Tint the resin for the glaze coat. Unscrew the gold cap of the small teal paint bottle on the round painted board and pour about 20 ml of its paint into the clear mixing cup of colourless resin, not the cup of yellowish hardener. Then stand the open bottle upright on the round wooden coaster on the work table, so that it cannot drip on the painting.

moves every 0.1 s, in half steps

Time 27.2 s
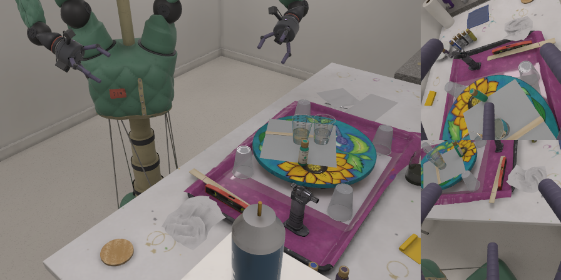C534 R410628544584540464470478407102e336533612 L555627577455536419412499548102e521545644

R496498503 L496496503
R496502503 L496502503
R496514503e501518498 L496514503e501518498
R497532501e500534496 L496532503e503536499
R499550502e501552494 L497550501e503552499
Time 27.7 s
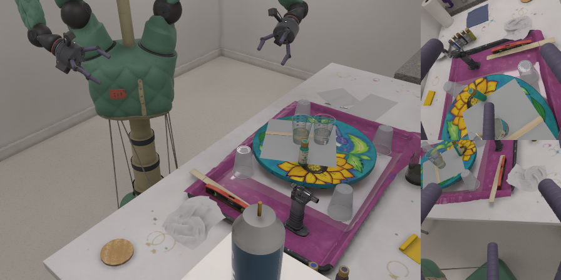C534 R410629544584540464470478407102e336535611 L555629577455536419412499548102e521548644

R499564502e500562491 L497562501e505562498
R498564504e501564494 L499562502e504564497
R496556503e500558496 L498554504e503558499
R496548503e500554500 L498548504e500554500
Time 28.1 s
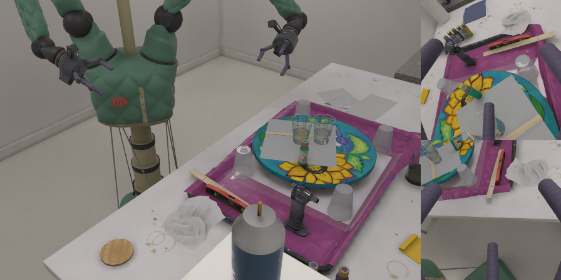C534 R410641544584540464470479407102e336545611 L555640577454536419412499548102e522557644

R496550503e500554500 L496548503e500554500
R496546503e501554503 L496546503e498554499
R496536503e501546507 L497534501e496546500
hold
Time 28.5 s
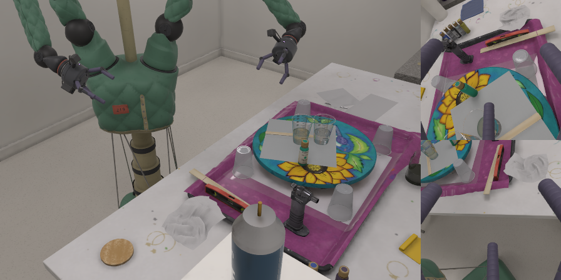C534 R410649544584540464470479407102e336553611 L555648577455536419412499548102e521566644

hold
hold
R499498502
hold
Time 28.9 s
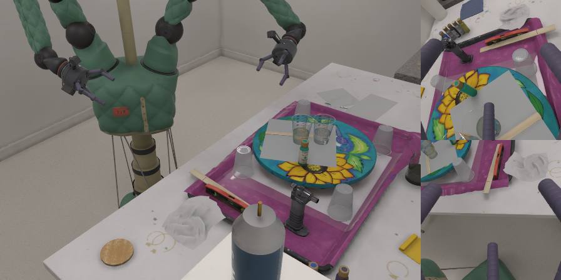C534 R410650544584540464470478407102e336554612 L555649577455536419412499548102e521567644

hold
R508496506504494500500 L500504496498494504500
R523496512509486500495 L504512488496486512496
R553492520521474504500 L509526473495472524500
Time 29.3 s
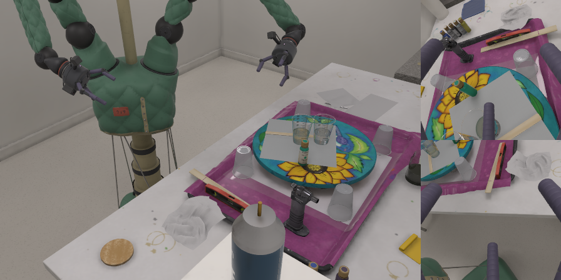C534 R411649544585540466472480406102e336554611 L555649577455535418412498547102e521568644

R578490528529464508490 L514540458494458535493
R596488535535458515500 L521550446492448543500
R604488537535458524486 L523556440489442548500
R605488540533460532500 L525560441488440550493
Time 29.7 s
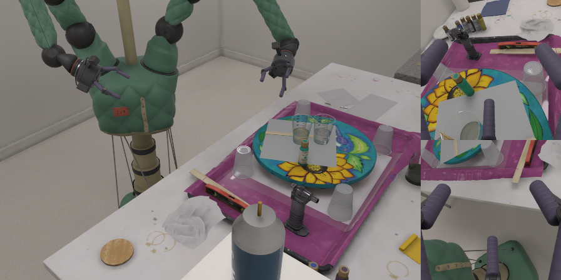C534 R424648548587549490491494401088e342553603 L558656569469525408405482527095e525574642

R606488538528466539496 L525562441488438550493
R606488538521474542500 L525564441489438553500
R607488536514480547496 L525564441489436553497
R607488536507488548500 L527564442489436553500
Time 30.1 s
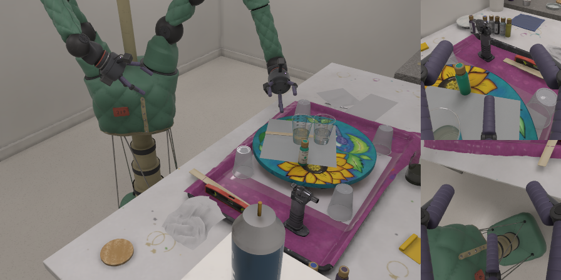C534 R442647554574566514510510401082e356550598 L563667559496513401411455498086e529582637

R608488534500494549496 L527564442490436551497
R607486532490500546500 L527566442490438551500
R606486529483506543497 L526564444490438551500
R605484528476512535500 L523562446489440548497
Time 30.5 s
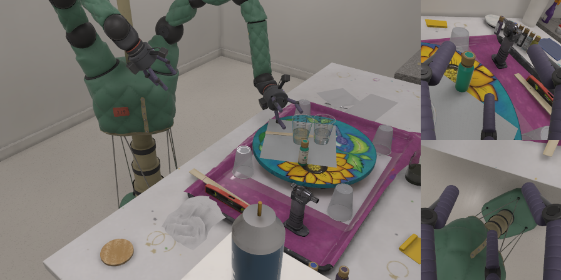C534 R462645559550585515510511401072e372549598 L568679548530511405436428471081e530589628

R598484527470514528500 L520554452491446545500
R580486523473514518500 L514544464494456535500
R557488515479510510500 L510528476495468524500
R531492509488506505500
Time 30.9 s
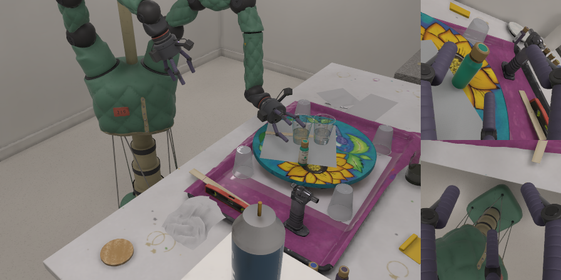C534 R475644563539592501503499400072e384548603 L571687541549516414460417462078e528594618

R513494505495504502497 L500504496499492506500
R503496504
hold
hold
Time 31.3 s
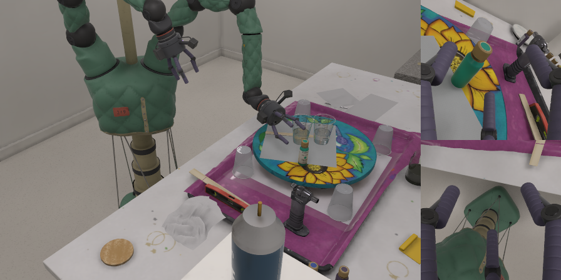C534 R478643563537593496501496400070e386548604 L571688540553517417466415460078e528595617

L497496501
hold
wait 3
R494496504 L496492503
L496492504
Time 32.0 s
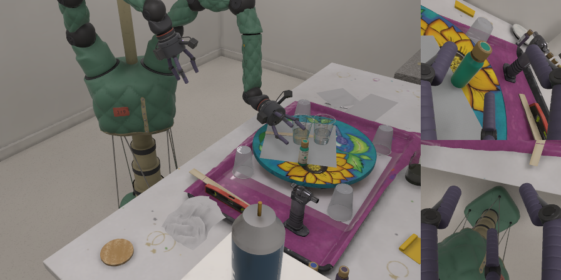C534 R478643563537593496501496400069e386548604 L571688540553517417466415460078e527595617

R494494504 L496492504
R496496504
hold
hold
hold
